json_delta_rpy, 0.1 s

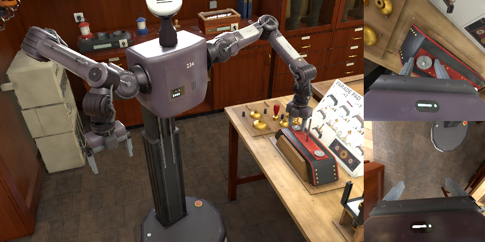R 284 -394 408, 0 0 -100, 0 100 0, 110. L 322 512 125, 0 0 -100, 99 11 0, 53. Base. Camera 1049 -622 1061, -69 45 -57, 59 81 -7

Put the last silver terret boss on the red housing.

{"left": {"position": {"x": 0.2, "y": -0.4, "z": 0.3}, "grip": 0.52}}
